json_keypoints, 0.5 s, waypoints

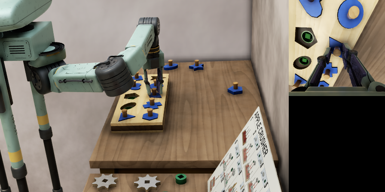R 571 147 68, 0 0 -100, 92 39 0, 29. Base. Camera 830 -1421 751, -17 90 -41, 99 15 -8
{"arm": {"points": [571.0, 147.6, 188.0, 548.5, 137.6, 68.0, 593.8, 156.8, 68.0]}, "base": [0.0, 0.0, 0.000]}

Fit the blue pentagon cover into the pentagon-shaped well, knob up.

{"arm": {"points": [576.2, 145.1, 211.6, 553.7, 135.2, 91.6, 599.1, 154.5, 91.6]}, "base": [-0.2, -0.1, 0.000]}
